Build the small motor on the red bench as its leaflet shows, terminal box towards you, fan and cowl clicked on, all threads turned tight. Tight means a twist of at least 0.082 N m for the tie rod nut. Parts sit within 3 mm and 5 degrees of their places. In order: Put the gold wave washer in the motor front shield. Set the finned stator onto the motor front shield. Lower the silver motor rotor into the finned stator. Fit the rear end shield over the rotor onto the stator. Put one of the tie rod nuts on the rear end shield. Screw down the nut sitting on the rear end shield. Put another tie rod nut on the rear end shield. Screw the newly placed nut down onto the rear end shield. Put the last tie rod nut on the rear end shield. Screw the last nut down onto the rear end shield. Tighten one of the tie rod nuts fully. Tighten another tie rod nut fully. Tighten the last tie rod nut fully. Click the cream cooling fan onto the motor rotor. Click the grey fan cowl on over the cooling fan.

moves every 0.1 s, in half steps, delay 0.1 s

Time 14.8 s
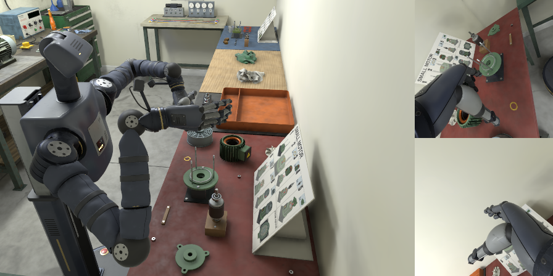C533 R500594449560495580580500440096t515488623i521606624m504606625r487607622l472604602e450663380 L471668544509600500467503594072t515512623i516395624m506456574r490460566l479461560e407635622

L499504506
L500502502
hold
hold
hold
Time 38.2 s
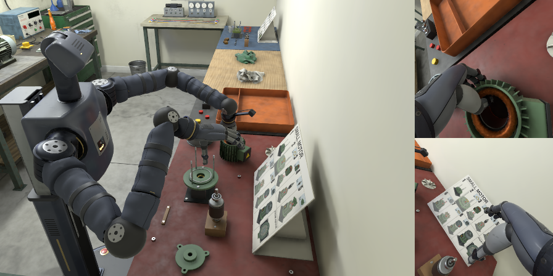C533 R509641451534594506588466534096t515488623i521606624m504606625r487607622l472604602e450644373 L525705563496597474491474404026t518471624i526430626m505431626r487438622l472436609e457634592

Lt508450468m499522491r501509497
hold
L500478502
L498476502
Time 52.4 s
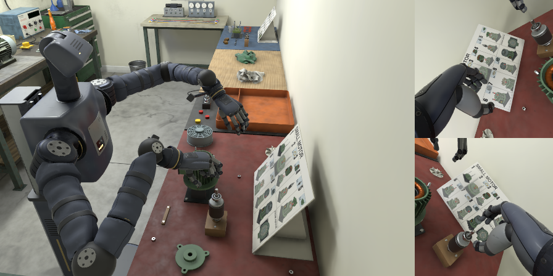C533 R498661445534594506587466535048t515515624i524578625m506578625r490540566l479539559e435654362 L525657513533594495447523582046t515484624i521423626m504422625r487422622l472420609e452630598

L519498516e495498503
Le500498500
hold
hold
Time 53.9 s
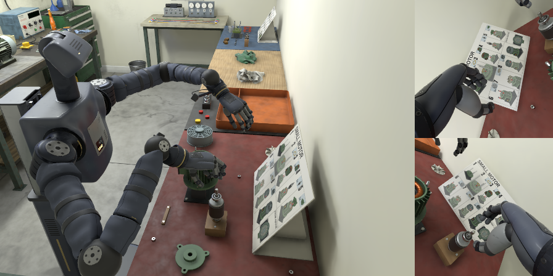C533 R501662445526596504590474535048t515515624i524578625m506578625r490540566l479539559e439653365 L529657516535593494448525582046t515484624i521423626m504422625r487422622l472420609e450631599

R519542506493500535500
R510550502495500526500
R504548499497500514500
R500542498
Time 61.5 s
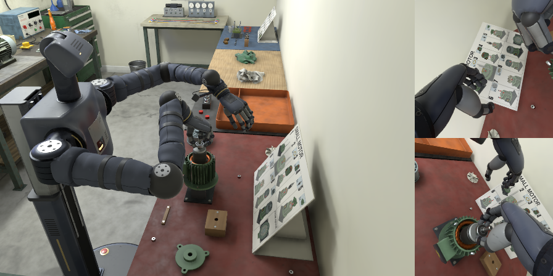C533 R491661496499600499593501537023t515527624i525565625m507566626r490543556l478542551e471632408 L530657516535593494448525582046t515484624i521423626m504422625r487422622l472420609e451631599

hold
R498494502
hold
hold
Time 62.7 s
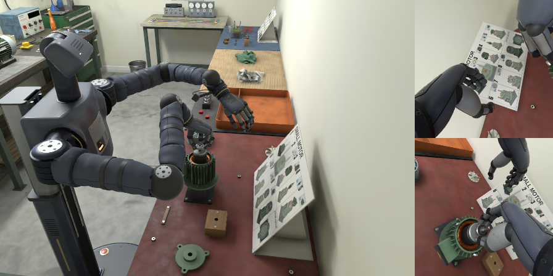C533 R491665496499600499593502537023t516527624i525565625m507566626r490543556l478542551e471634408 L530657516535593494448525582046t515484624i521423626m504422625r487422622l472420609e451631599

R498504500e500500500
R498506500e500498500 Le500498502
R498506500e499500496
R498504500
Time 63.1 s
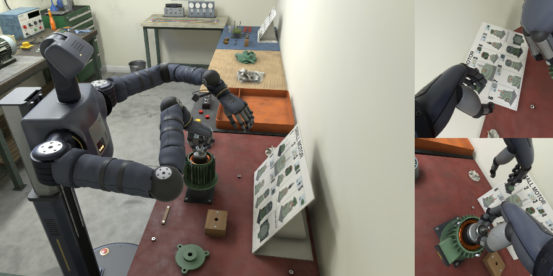C533 R491667497499600499593502537023t516527624i525565625m507566626r490543556l478542551e471635408 L530657516535593494448525582046t515484624i521423626m504422625r487422622l472420609e451631599

R496506499
R498506500
R498504500
R498504500
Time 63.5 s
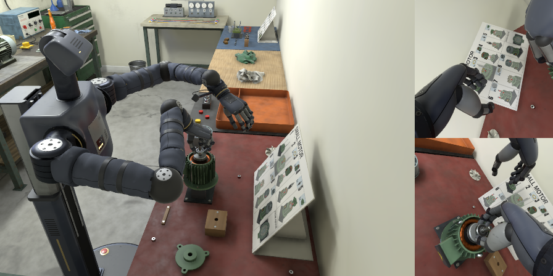C533 R491670496499600499593502537023t516527624i525565625m507566626r490543556l478542551e471636408 L530657516535593494448525582046t515484624i521423626m504422625r487422622l472420609e450630599

R498504500
R498504500
R498506500
R498506500
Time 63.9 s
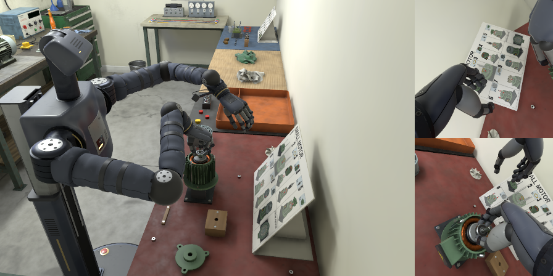C533 R491672496499600499593501537023t516527624i525565625m507566626r490543556l478542551e470638408 L530657516535593494448525582046t515484624i521423626m504422625r487422622l472420609e450630599

R498504500
R498504500
R498504500
R498504500
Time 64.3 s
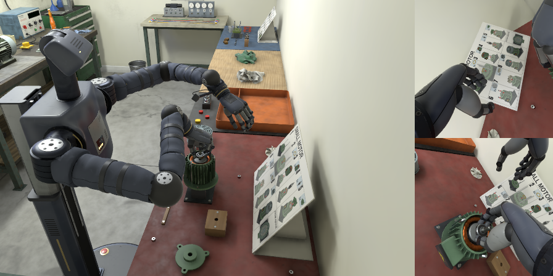C533 R491675496499600499593501537023t516527624i525565625m507566625r490543556l478542551e470639407 L530657516535593494448525582046t515484624i521423626m504422625r487422622l472420609e450630599

hold
hold
R498494500
hold
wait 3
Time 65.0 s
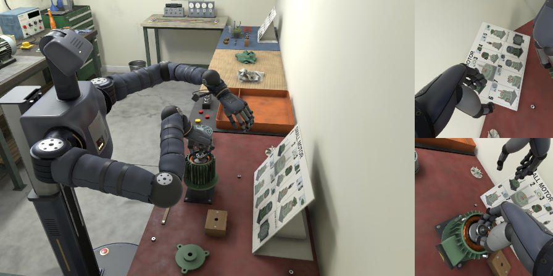C533 R491675496499600499593501537023t516527624i525565625m507566625r490543556l478542551e470640407 L530657516535593494448525582046t515484624i521423626m504422625r487422622l472420609e450630599

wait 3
R498500500t503529489i497484495m499485494
Rt501510497i499495498m500495498
R498502500t500499500i500501500m500501500
Rt500498500i500502500m500502500
Rt500497500i500503500m500503500
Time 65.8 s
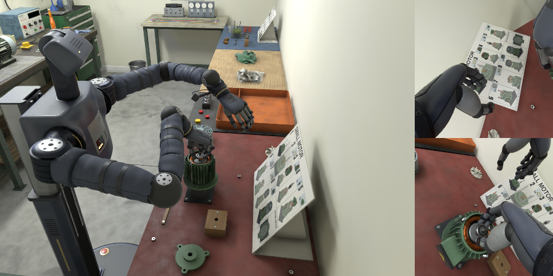C533 R491675496499600499593501537027t516525624i525566625m507567626r490543556l478542551e470640407 L529657516535593494448525582046t515484624i521423626m504422625r487422622l472420609e450630599

Rt500497500i500504500m500504500
Rt500492500i499509500m500509500r500499502l500499504
Rt499494500i499507500m499506500r500498506l500499503
Rr500499504l501498506
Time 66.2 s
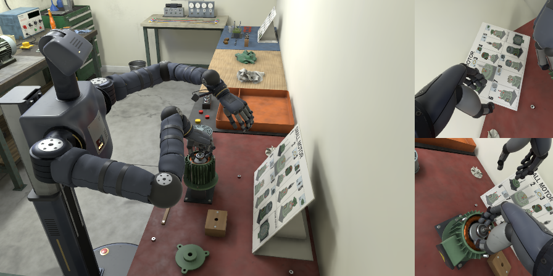C533 R491676496499600499593501537039t516519624i525573625m507574626r490542557l478541553e470640407 L529657516535593494448525582046t515484624i521423626m504422625r487422622l472420609e450630599

Rt499500500l500499503
Rr500500502l500500503
Rt500501500l500500502
Rr500500502
Rr500500502
R500494500r500500502l501500501
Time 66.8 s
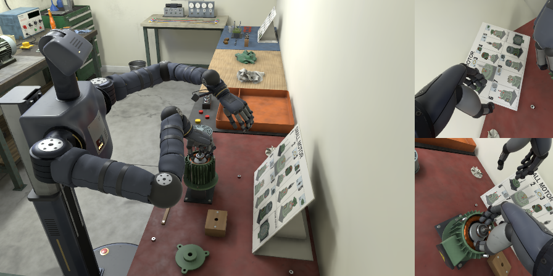C533 R491676496499600499593501537042t515518624i524575625m506576626r490541563l478540558e470640407 L529657516535593494448525582046t515484624i521423626m504422625r487422622l472420609e450630599

R500476500r500500502
R500454500
R498440500r500499501l500500501
R498434498498498500500r500499501
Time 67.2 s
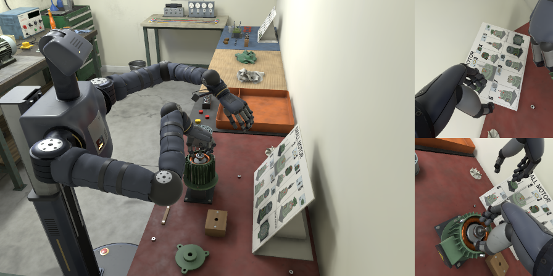C533 R491671496499600499593501537042t515518624i524575625m506576626r490541565l479539559e470637408 L529657516535593494448525582046t515484624i521423626m504422625r487422622l472420609e450630599

R498444487
R497460475500498500500
R496482456500498498500
R494500438500496498500
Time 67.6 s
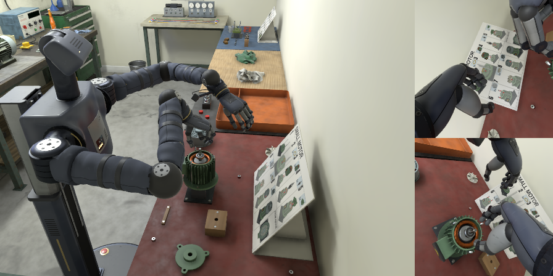C533 R490659494499600498593501538042t515518624i524575625m506576626r490540566l479539560e470631406 L529657516535593494448525582046t515484624i521423626m504422625r487422622l472420609e450630599

R491520421500492500500e467512418
R490534411500490500500
R490544404498488498500
R490548404498486498500
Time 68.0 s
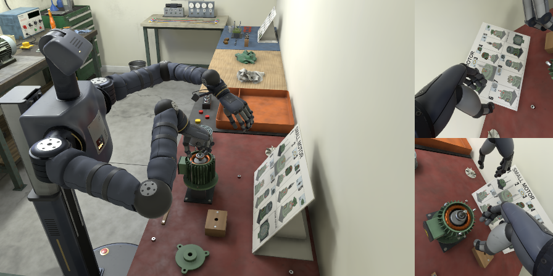C533 R489664475501600498590500543042t515518624i524575625m506576626r490540566l479539560e460636384 L529657516535593494448525582046t515484624i521423626m504422625r487422622l472420609e450630600

R489548406498484498500
R489548406499482496500
R487548406499482496500
R487548406498482498500
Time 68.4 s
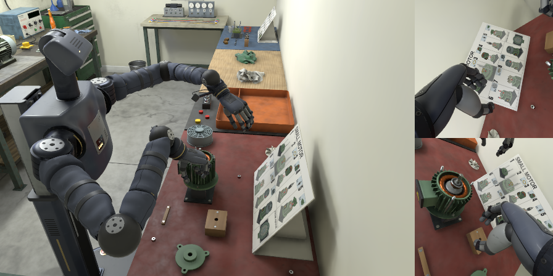C533 R487673458504600497585498553042t515518624i524575625m506576626r490540566l479539560e446641368 L529657516535593494448525582046t515484624i521423626m504422625r487422622l472420609e450630600

R489548406500484498500
R491548407501486496500
R490550404500488498500
R489548406498490498500
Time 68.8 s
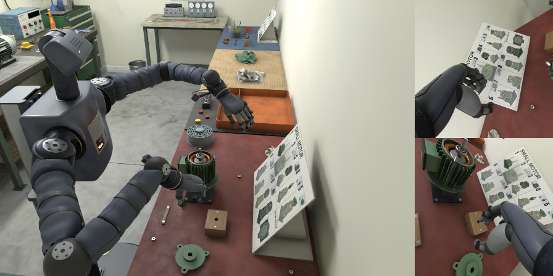C533 R484683437507600498578496563042t515518624i524575625m506576626r490540566l479539560e423641353 L529657516535593494448525582046t515484624i521423626m504422625r487422622l472420609e450630600

R490544413498492498500
R492540423500494498500
R495532440500496500500
R496522456500498500500
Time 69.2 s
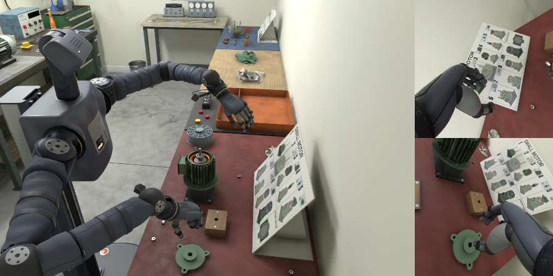C533 R482693419508600498574495567042t515518624i524575625m506576626r490540566l479539560e405637347 L529657516535593494448525582046t515484624i521423626m504422625r487422622l472420609e450630600

R498512477
hold
hold
hold
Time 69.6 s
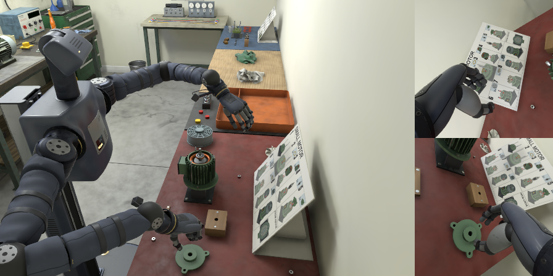C533 R482696413508600498573495568042t515518624i524575625m506576626r490540566l479539560e401635347 L529657516535593494448525582046t515484624i521423626m504422625r487422622l472420609e450630600

hold
hold
R502500502
hold
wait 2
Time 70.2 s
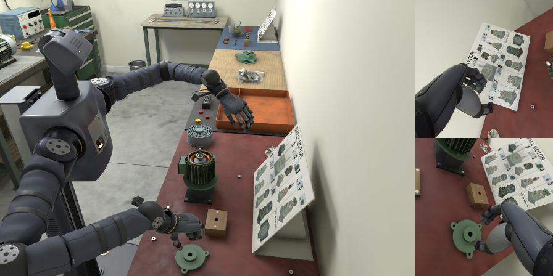C533 R482696413508600498573495568042t515518624i524575625m506576626r490540566l479539560e401635347 L529657516535593494448525582046t515484624i521423626m504422625r487422622l472420609e450630599

R500504500t500492500i500508500m500508500
R502508500500500502500t500491500i500509500m500509500
R502510502
R502510502502500502500
R502512500502500502500
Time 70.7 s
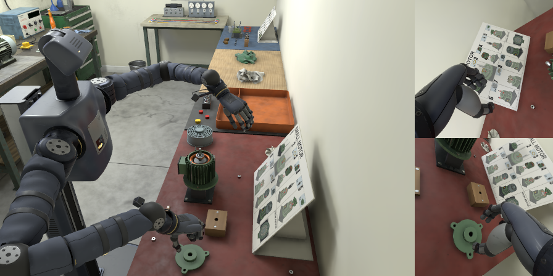C533 R483698413507600498573496568058t515511624i524583625m506584626r490540566l479539560e402636347 L529657516535593494448525582046t515484624i521423626m504422625r487422622l472420609e450630599

R504512499
R504510501500500502500
R502512500501500504500
R502528500502500509500
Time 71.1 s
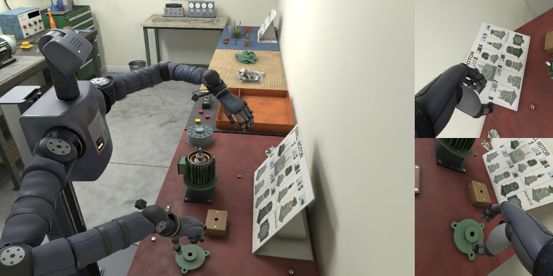C533 R483700413505600499573497568060t515509624i524584625m506584626r490540566l479539560e404637347 L529657516535593494448525582046t515484624i521423626m504422625r487422622l472420609e450630599

R504546501502502511500
R502546500
R500534500
R500524500
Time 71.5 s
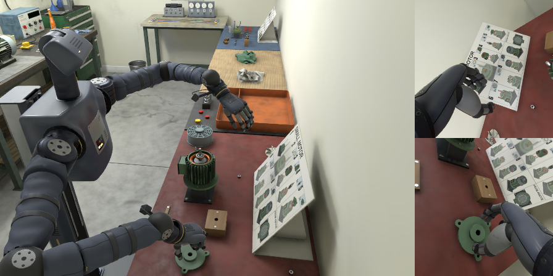C533 R484708413500600500574500568060t515509624i524584625m506584626r490540566l479539560e407640348 L529657516535593494448525582046t515484624i521423626m504422625r487422622l472420609e450630599

R500518500
R500508500
hold
hold
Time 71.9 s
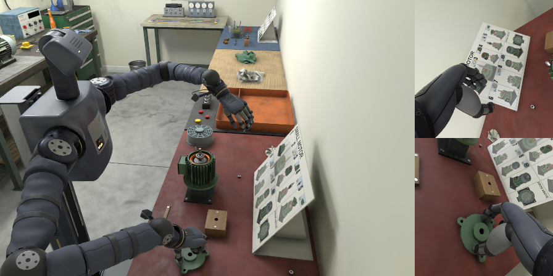C533 R484712413500600500574500568060t515509624i524584625m506584625r490540566l479539560e407641348 L529657516535593494448525582046t515484624i521423626m504422625r487422622l472420609e450630599

Rt500506500i500495500m500495500
hold
Ri500495500m500495500
Rt500504500i500495500m500495500
Rt500504500i500495500m500495500
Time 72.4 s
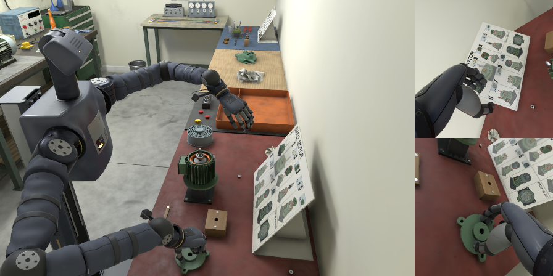C533 R484712413500600500574500568050t515515624i524579625m506580625r490540566l479539560e407641348 L529657516535593494448525582046t515484624i521423626m504422625r487422622l472420609e450630599

Rt500504500i500495500m500495500
Rt500504500i500495500m500495500
R500502500t500504500i500495500m500495500
Rt500504500i500495500m500495500
Rt500499500i500497500m500501500
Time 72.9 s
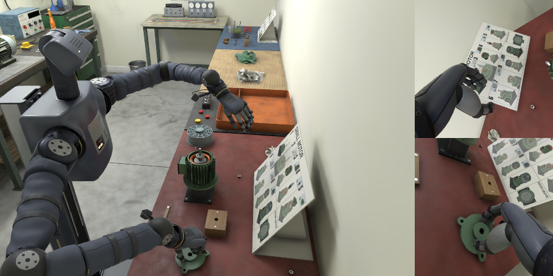C533 R484712413500600500574500568039t515518625i524572626m506573626r490540566l479539560e407641348 L529657516535593494448525582046t515484624i521423626m504422625r487422622l472420609e450630599

Rt501509499i499496499m500496499r500500499l500500499
Rt501518496i499493498m500492497r500500497l500500497
Rt502525494i498489497m500488496l501500497
Rt502523494r500500497
Rt502523494i498488497m500488496r500500497l501501498
Rl501500498
Rr500500497l500500498
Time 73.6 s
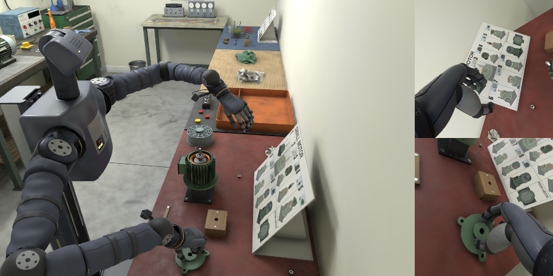C533 R484712413500600500574500568036t515520624i524571625m506572625r490540561l479540556e407641348 L529657516535593494448525582046t515484624i521423626m504422625r487422622l472420609e450630599

Rr500500497l500500498
hold
R500496500r500501498l500501498e498508500
R500486500
R500474500
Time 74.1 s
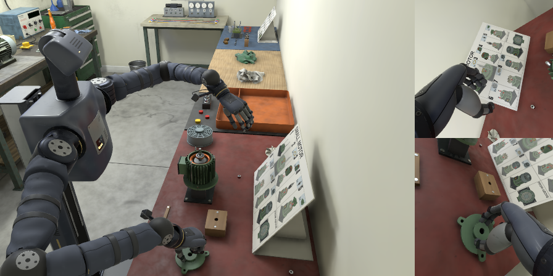C533 R483712413500600500574500568036t515521624i524571625m506572625r490540558l479540553e407642348 L529657516535593494448525582046t515484624i521423626m504422625r487422622l472420609e450630599

R500464500r499501499l500501498
R501452506
R501436515500502500500
R503420527500504500500r500501499
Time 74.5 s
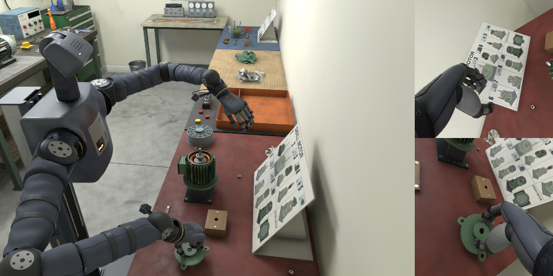C533 R483705414500600500574500567036t515521624i524571625m506572625r490541557l478542551e406640348 L529657516535593494448525582046t515484624i521423626m504422625r487422622l472420609e450631599

R503408539500506500500
R503402549500508500500
R504404556500508500500
R505408560500510500500
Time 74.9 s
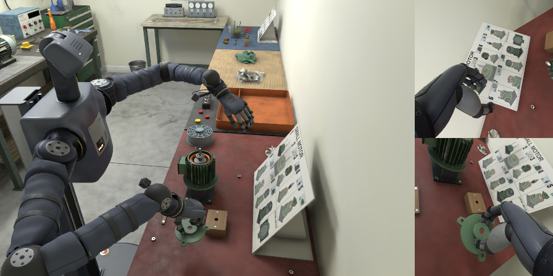C533 R484686421500600500577500564036t515521624i524571625m506572625r490542556l478542551e410639348 L529657516535593494448525582046t515484624i521423626m504422625r487422622l472420609e450631599

R506410564500512502500e577490525
R507414569500514500500
R506418574500514500500
R507430579500514500500
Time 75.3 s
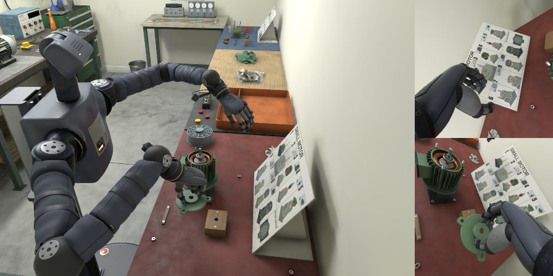C533 R485667435500600500582500557036t515521624i524571625m506572625r490542556l478542551e425637354 L529657516535593494448525582046t515484624i521423626m504422625r487422622l472420609e450631599

R507446581500514500500
R507464583500514500500
R508482589500512500500
R508498597500512500500
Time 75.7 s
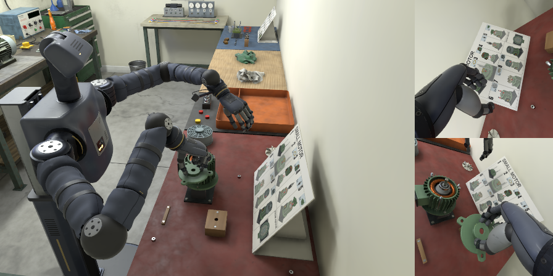C533 R487655452500600500587500548036t515521624i524571625m506572625r490542556l478542551e445633366 L529657516535593494448525582046t515484624i521423626m504422625r487422622l472420609e451631599

R509506603500512500500
R508510607500510498500e567486596
R508514609500508498500e558486601
R507514601500506498500
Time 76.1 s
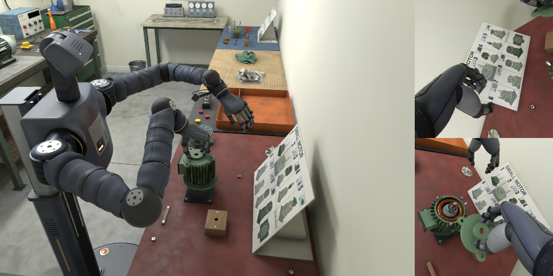C533 R489655474500600500591500541036t515521624i524571625m506572625r490542556l478542551e462631386 L529657516535593494448525582046t515484624i521423626m504422625r487422622l472420609e450631599

R506512587500504500500
R505508568500502500500
R503506547
R503504527
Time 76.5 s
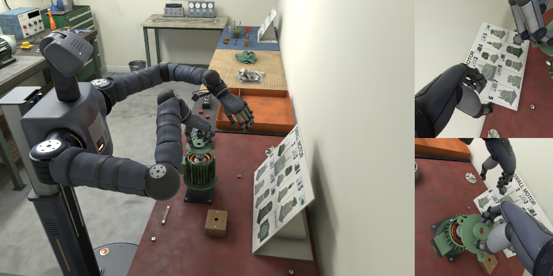C533 R490658493500600499593501538036t515521624i524571625m506572625r490542556l478542551e470630405 L529657516535593494448525582046t515484624i521423626m504422625r487422622l472420609e450631599

R500502510
hold
hold
hold
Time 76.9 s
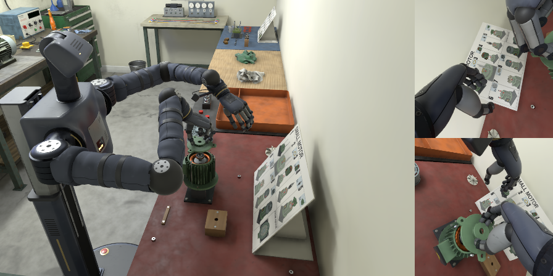C533 R491659497500600499593500538036t515521624i524571625m506572625r490542556l478542551e471630409 L529657516535593494448525582046t515484624i521423626m504422625r487422622l472420609e450631599

R500516500500502500500
R500534500
R500540500
R500532498
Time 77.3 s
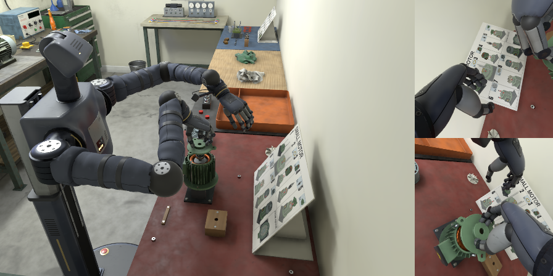C533 R491663497500600499593500537036t515521624i524571625m506572625r490542556l478542551e471632408 L529657516535593494448525582046t515484624i521423626m504422625r487422622l472420609e450631599

R500520498
hold
hold
hold
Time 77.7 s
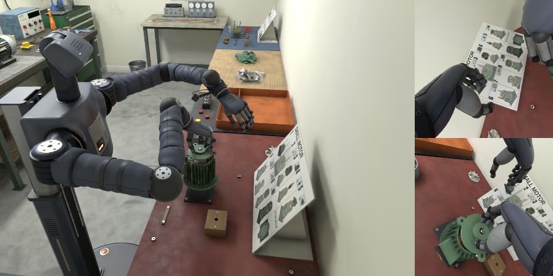C533 R491667497500600500593500537036t515521624i524571625m506572625r490542556l478542551e471635408 L529657516535593494448525582046t515484624i521423626m504422625r487422622l472420609e450631599

R498500500
R498506500498500498500
R500510500
R500510502
R500510502
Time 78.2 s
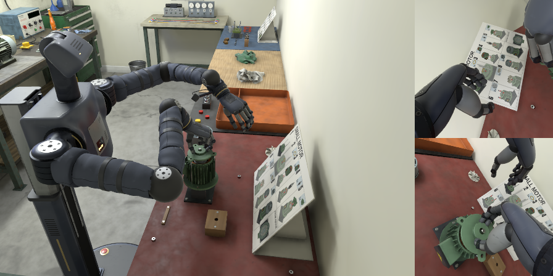C533 R491669497501600499593500537036t515521624i524571625m506572625r490542556l478542551e471636408 L529657516535593494448525582046t515484624i521423626m504422625r487422622l472420609e450631599

R498510500
R498512500
R500510500
R500510500
